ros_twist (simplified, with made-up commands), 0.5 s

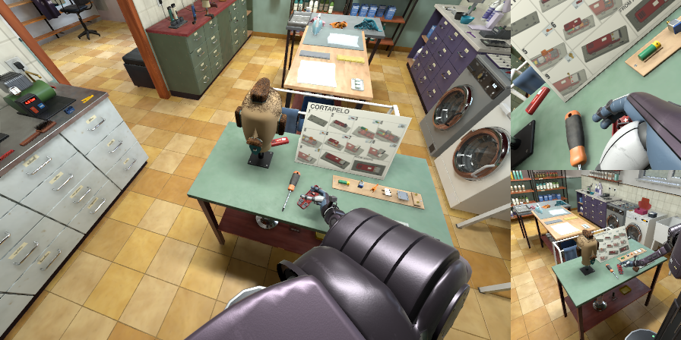R 321 -462 948, 91 27 -32, 14 -91 -38, 73, tips 12 -4 104, 20 82 106, 5 82 105, -8 34 55, -18 33 50. Base. Head -35 53. Camera 110 -46 1651, 50 -34 -80, -57 -82 0

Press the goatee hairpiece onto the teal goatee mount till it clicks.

twist: {linear: {x: -0.086, y: -0.039, z: -0.019}, angular: {x: -0.48, y: 0.33, z: 0.42}}
gripper: {position: 0.073}
thumb: {thumb_x: 0.000, thumb_y: 0.000, thumb_z: 0.000}
index: {index_x: 0.000, index_y: 0.000, index_z: 0.000}
middle: {middle_x: 0.000, middle_y: 0.000, middle_z: 0.000}
ring: {ring_x: 0.000, ring_y: 0.000, ring_z: 0.000}
little: {little_x: 0.000, little_y: 0.000, little_z: 0.000}
cmd_vel: {linear: {x: 0.000, y: 0.000}, angular: {z: 0.000}}
head: {pan: 0.00, tilt: 0.00}
